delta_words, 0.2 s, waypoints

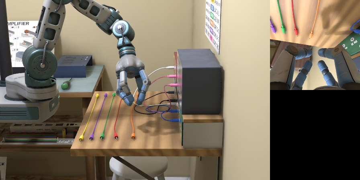R -7 477 1483, 15 80 -58, 83 -42 -37, 29, tips 0 -24 157, 24 0 158, 0 24 157, -24 0 157. Base. Camera 604, 0 29 96, 100 2 0

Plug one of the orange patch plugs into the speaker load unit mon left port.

R left 8 down 46 near 30 cw 13 open 1i500500500m500501500r500500500 B500500500
